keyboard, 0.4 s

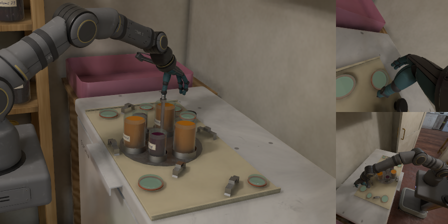R 42 493 1331, -1 100 0, 72 1 70, 73, tips 12 -4 105, 17 82 106, 3 82 105. Base. Camera 562, 2 39 92, 100 -5 0

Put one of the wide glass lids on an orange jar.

> d3 f5 x1
